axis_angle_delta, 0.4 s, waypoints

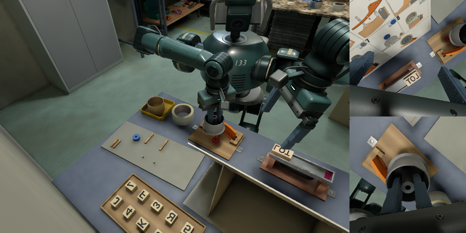R 370 58 985, 0 0 -100, 74 -67 0, 20. L 462 245 1127, 14 -22 -96, -84 -55 0, 110. Base. Camera 869 228 1513, -59 -40 -70, -49 87 -7

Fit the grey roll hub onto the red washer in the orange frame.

right position: -0.7 1.0 -1.3; rotation: 0.92 0.36 0.17 0.5; gripper: 1.4
left position: 0.0 0.0 0.0; rotation: -0.65 -0.57 -0.51 0.9
base: 0.0 0.0 0.0
